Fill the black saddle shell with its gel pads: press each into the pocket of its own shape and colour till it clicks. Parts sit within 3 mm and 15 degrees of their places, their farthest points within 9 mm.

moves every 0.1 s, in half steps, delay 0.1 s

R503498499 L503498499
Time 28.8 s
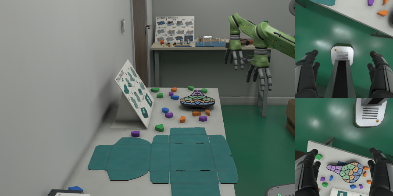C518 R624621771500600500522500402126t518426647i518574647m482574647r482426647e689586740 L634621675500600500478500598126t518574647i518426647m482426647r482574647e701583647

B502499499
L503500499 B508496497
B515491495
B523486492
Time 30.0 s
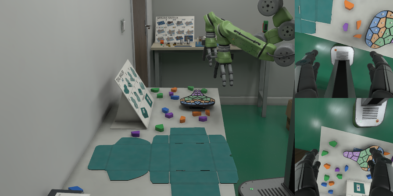C518 R590621795500600500513500401126t518426647i518574647m482574647r482426647e654586757 L591621699500600500487500599126t518574647i518426647m482426647r482574647e659583664

B561463479
B561463479
B559464480
B556465481
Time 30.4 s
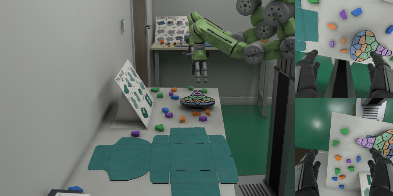C518 R568621814500600500507500400126t518426647i518574647m482574647r482426647e630586772 L563621718500600500493500600126t518574647i518426647m482426647r482574647e629583678

B553468482
B549471483
B544474485
B537477487
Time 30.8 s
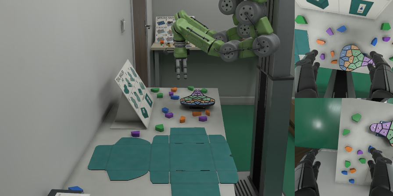C518 R551621831500600500502500400126t518426647i518574647m482574647r482426647e610586785 L541621735500600500498500600126t518574647i518426647m482426647r482574647e604583692

B530481490
B523486492
B516491495
B508496497
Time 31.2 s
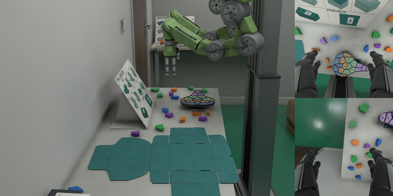C518 R541621840500600500499500400126t518426647i518574647m482574647r482426647e599586794 L529621745500600500501500600126t518574647i518426647m482426647r482574647e590583701

hold
hold
hold
hold
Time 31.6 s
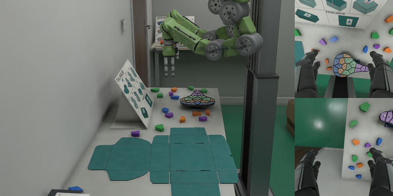C518 R541621840500600500499500400126t518426647i518574647m482574647r482426647e597586795 L528621745500600500501500600126t518574647i518426647m482426647r482574647e587583702

hold
hold
hold
hold
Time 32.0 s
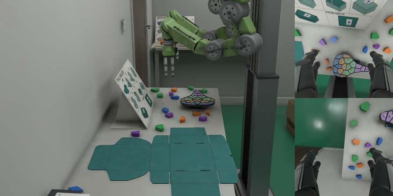C518 R540621841500600500499500400126t518426647i518574647m482574647r482426647e597586796 L528621746500600500501500600126t518574647i518426647m482426647r482574647e587583702

hold
L505498503t500496500i500504500m500504500r500496500
L506496510499502497500t500490500i500510500m500510500r500490500
L509496518500502496500t500488500i500512500m500512500r500488500
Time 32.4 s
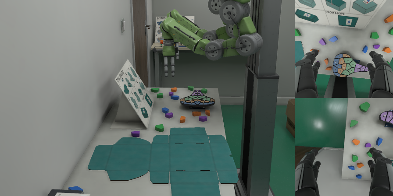C518 R541621841500600500499500400126t518426647i518574647m482574647r482426647e597586796 L529621746501600500502500600123t518569647i518431647m482431647r482569647e587582703

L511498526500502496500t500490500i500511500m500511500r500489500
L515500531500502496500t500493500i500511500m500511500r500489500
L517502536t500495500i500511500m500511500r500489500
L519506537502502496500t500495500i500511500m500511500r500489500
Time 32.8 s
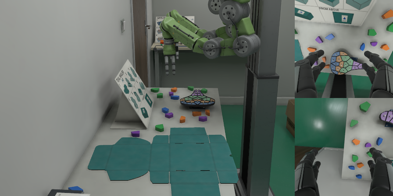C518 R541621841500600500499500400126t518426647i518574647m482574647r482426647e597586796 L531621752504600499503501600099t518559647i518443647m482443647r482557647e585581705

L519510537502502496500t500494500i500511500m500511500r500489500
L518514534500502496500t500493500i500511500m500511500r500489500
L518516534500504496500t500492500i500511500m500511500r500489500
L516518533t500491500i500512500m500512500r500488500
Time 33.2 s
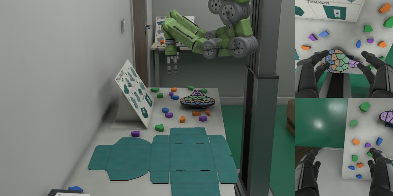C518 R541621841500600500499500400126t518426647i518574647m482574647r482426647e597586796 L534623760507600499505501600078t518551647i518457647m482457647r482543647e584582709

L516522533502502496500t500491500i500512500m500512500r500488500e496508516
L515524531502502496500t500491500i500512500m500512500r500488500e497504514
L515526528500502496500t500491500i500511500m500511500r500489500e497502514
L514528525500502496500t500488500i500506500m500506500r500494500e495506513
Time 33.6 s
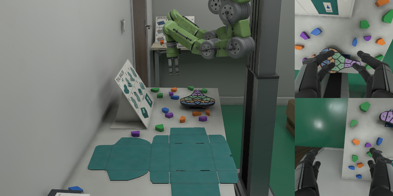C518 R541621841500600500499500400126t518426647i518574647m482574647r482426647e597586796 L537628767509600499507500600053t518540647i518470647m482470647r482530647e583583712

L514530525t500488500i500504500m500504500r500496500
L512532524502502496500t500498499i500503499m500503499r500497499
L511532522502502496500t500496499i500508498m500508498r500492498
L510534519502502496500t500497500i500501500m500501500r500499500
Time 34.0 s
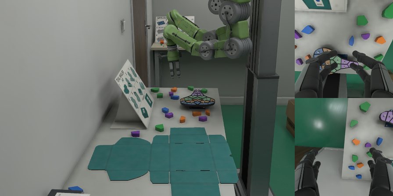C518 R541621841500600500499500400126t518426647i518574647m482574647r482426647e597586796 L540635773513599498508500600038t518530647i518476646m482476646r482524646e582586716

L510536519502502496500t500496499i500504499m500504499r500496499
L509538516500502496500t500491498i500509497m500509497r500491497
L509538514t500498500i500497500m500497500r500503500
L509538514501502498500
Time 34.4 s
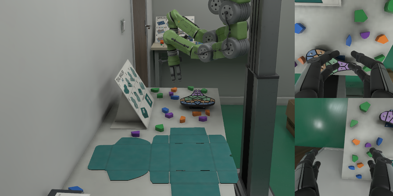C518 R541621841500600500499500400126t518426647i518574647m482574647r482426647e597586796 L541643777516599498510501600023t518523645i518484644m482484644r482517644e580589719

L507538513502504496500i500492502m500492502r500508502
L506540510
L505540507499502497500
L505540507499502497500
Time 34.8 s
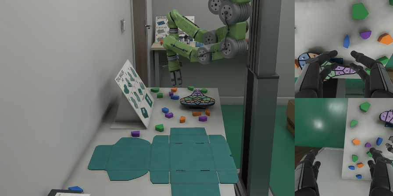C518 R541621841500600500499500400126t518426647i518574647m482574647r482426647e597586796 L542651780518598498512500599032t518524646i518476646m482476646r482524646e579592721

L505542507500502496500
L504538505502502496500
L504532502502502496500
L502522501
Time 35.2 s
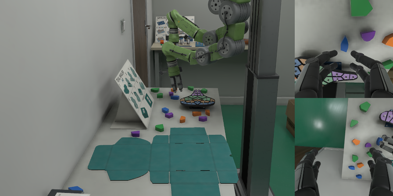C518 R541621841500600500499500400126t518426647i518574647m482574647r482426647e597586796 L543661782521598497514500599032t518524646i518476646m482476646r482524646e578595723

L502514501501502498500
hold
hold
L501498498
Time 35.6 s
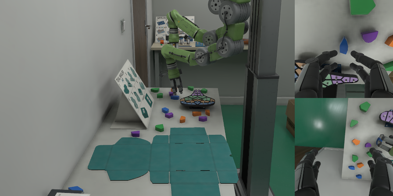C518 R541621841500600500499500400126t518426647i518574647m482574647r482426647e597586796 L543663782522597497514500599032t518524646i518476646m482476646r482524646e577595724

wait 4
L504498497
hold
hold
hold
L499504497
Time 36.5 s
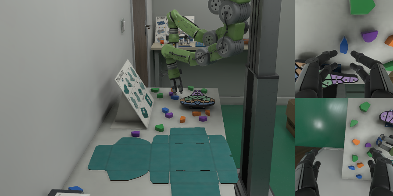C518 R541621841500600500499500400126t518426647i518574647m482574647r482426647e597586796 L543663782522597497514500599032t518524646i518476646m482476646r482524646e578595723

L499510497500498500500
L499514497
L498514499
L500520500500500500500
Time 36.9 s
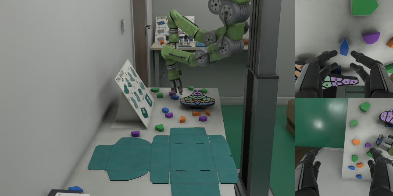C518 R541621841500600500499500400126t518426647i518574647m482574647r482426647e597586796 L543665782522597497513500599032t518524646i518476646m482476646r482524646e577596723

L503524499t500498500i500502500m500502500r500498500
L504520497t500492500i500508500m500508500r500492500
L501510498t500489500i500511500m500511500r500489500
L501504498t500497500i500502500m500502500r500498500
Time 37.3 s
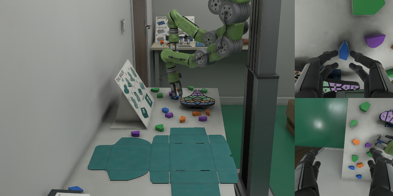C518 R541621841500600500499500400126t518426647i518574647m482574647r482426647e597586796 L543669782523597497514500599024t518520646i518480646m482480646r482520646e577597724

Lt500497499i500506498m500505498r500495498
Lt500492496i500514494m500511495r500489495
Lt500488495i500520492m500517493r500483493
hold
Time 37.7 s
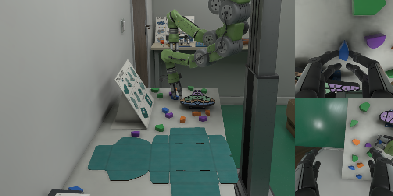C518 R541621841500600500499500400126t518426647i518574647m482574647r482426647e597586796 L543670782522597497514500599020t518517646i518482646m482489643r482511643e577597724

Lt500486495i500521492m500509497r500491497
L502494496
L501486498500498500500
L503470499500492500500
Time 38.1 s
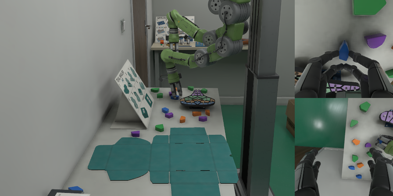C518 R541621841500600500499500400126t518426647i518574647m482574647r482426647e597586796 L543669782523597497513500599019t518517646i518482646m482494642r482506642e577597724

L502456501500484500500
L502448501500472500500
L501446503500464500500
L501454503500462500500
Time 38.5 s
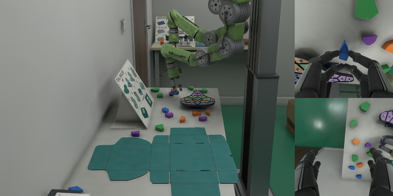C518 R541621841500600500499500400126t518426647i518574647m482574647r482426647e597586796 L543660782523597501498500600019t518517646i518482646m482494643r482506643e577596722

L501466503500464500500
L502482501498476499500
hold
hold
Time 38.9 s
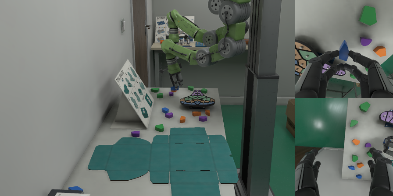C518 R541621841500600500499500400126t518426647i518574647m482574647r482426647e597586796 L543654783522597505477500597019t518517646i518482646m482494643r482506643e578596721

hold
R495502497501494503500t500505500i500495500m500495500r500505500 L503496495500488500500
R484506496501488503500t500511500i500489500m500489500r500511500 L503494490500474500500
R469508495500482504500t500511500i500489500m500489500r500511500 L504494484502466501500
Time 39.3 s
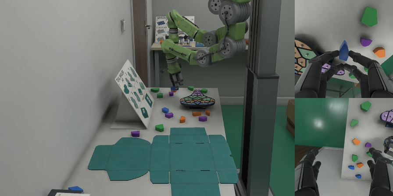C518 R540621841499600500501500400125t518429647i518571647m482571647r482429647e596586796 L543654783522597506472501596019t518517646i518482646m482494643r482506643e578596720

R456508493500480504500t500509499i500489499m500489499r500511499 L505494478502464501500
R444510486499480506500t500507500i500489500m500489500r500511500 L506492472500462500500
R438508481499480506500t500506500i500489500m500489500r500511500e467506514 L508492468498462499500
R436506475501480507500t500506500i500488500m500488500r500512500e469498511 L507492465500462500500
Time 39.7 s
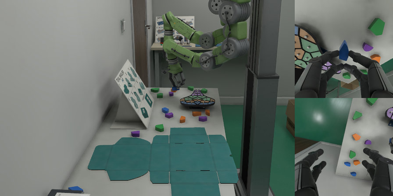C518 R529624839497600499515500401098t518442647i518556647m482556647r482444647e592589798 L544653778519597512447500585019t518517646i518482646m482494643r482506643e582599714

R436504471501482507500t500506500i500489500m500489500r500511500e469496506 L508494463500462500500
R438506467499482506500t500507500i500489500m500489500r500511500 L508494463500462500500
R439508466499480506500t500508500i500488500m500488500r500512500 L508494463500462500500
R440512464499480506500t500509500i500489500m500489500r500511500 L507494465500462500500
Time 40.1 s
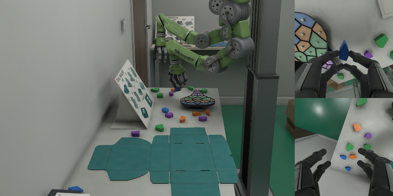C518 R516625833493600498529500404077t518450647i518542647m482542647r482458647e585588800 L545651771515597517426499567019t518517646i518482646m482494643r482506643e588603707

R443516463498480508500t500509500i500495500m500495500r500505500 L506496463498462499500
R446522460498482508500t500509500i500496500m500496500r500504500 L506496463498462499500
R449528460499482506500i500499500m500499500r500501500 L506498463500462500500
R456534459499480506500i500492499m500492499r500508499 L506498463500462500500
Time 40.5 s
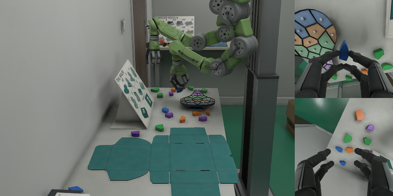C518 R503630826490599495542500409058t518461647i518535647m482535647r482465647e578591800 L545650764510597520410500544019t518517646i518482646m482494643r482506643e593605700

R460540461497480505500t500502500i500499500m500499500r500501500 L506498463500462500500
R466546462496480507500t500503500i500497500m500497500r500503500 L506498463498462499500
R471552464496482507500t500504500i500503500m500503500r500497500 L506500463498462499500
R479556466497482505500t500503500 L506502463500462500500
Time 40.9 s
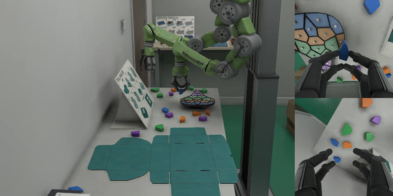C518 R494639817488599492555500416051t518464647i518531647m482531647r482469647e573595799 L546650756504597522402500518019t518517646i518482646m482494643r482506643e599607694

R484560471497480505500 L507502461500462500500
R488564471497480505500 L507504461500462500500
R492564473497482505500 L506506463500462500500
R496560478497482505500 L504506466499462502500
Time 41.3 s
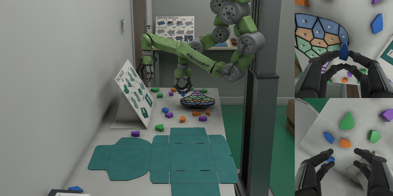C518 R491652811487598488566499425051t518467647i518534646m482534646r482466646e572599798 L547651749498597523401500490019t518517646i518482646m482494643r482506643e606608688

R499550484496480507500 L504508471497462501500
R502538488497482505500 L502508479498464499500
R504524493498484504500 L501506485500470500500
R502510496 L499502493500482500500
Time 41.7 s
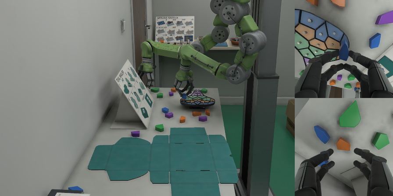C518 R490662808486598484575500434051t518467647i518534646m482534646r482466646e573602797 L547653743492597521407500464019t518517646i518482646m482494643r482506643e611609684

R503504499499498502500
R501500498499500502500
R503498499 L503500499t500486494i500519492
hold
hold
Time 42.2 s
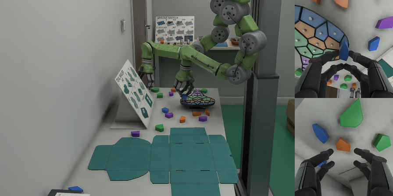C518 R490663808485597483577500436051t518467647i518534646m482534646r482466646e574603797 L547653743491598520409500459019t518517646i518482646m482494643r482506643e612609684

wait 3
R503498499
hold
hold
R503508499 L500510500
R500520500 L498520499501502503500
R500528500 L498522499
